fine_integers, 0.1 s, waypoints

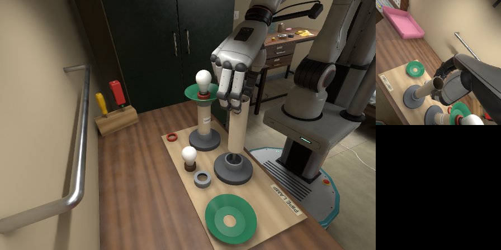R 530 36 291, 0 -1 -100, 98 21 0, 40, tips 22 36 176, 34 97 178, 9 97 177, -14 61 79, -31 59 72. Base. Camera 889 346 555, -42 -69 -59, -83 56 -6
53008,3641,29132,19755,24375,-50,4001,2154,3563,17638,3435,9728,17798,900,9659,17721,-1413,6147,7948,-3108,5902,7194,0,0,0

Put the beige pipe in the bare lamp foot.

53018,3629,27023,19821,24365,29,2543,2566,7411,16336,3117,7527,17177,788,7839,16989,-1432,6185,7916,-3039,5859,7247,38,90,0
